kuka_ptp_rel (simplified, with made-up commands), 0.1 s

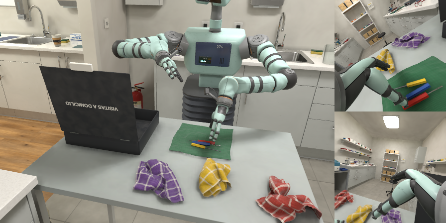R joints 73 66 -54 113 44 -49 114, 599 -109 304, 44 63 -64, 88 -14 46, 81, tips 13 -10 103, 18 89 104, 3 90 105. L joints 72 37 -63 91 64 -80 104, 590 34 83, 2 -27 -96, -100 -9 0, 81, tips 13 11 103, 18 -90 104, 4 -90 106. Torso joints 251. Base. Camera 1502 36 598, -88 -18 -43, -20 98 1

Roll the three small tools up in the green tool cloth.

R: PTP_REL {A1 2.31, A2 -1.06, A3 -2.52, A4 -0.98, A5 6.72, A6 -6.71, A7 -2.19}
L: PTP_REL {A1 -0.08, A2 -0.02, A3 -0.04, A4 0.01, A5 -0.10, A6 0.05, A7 0.02}
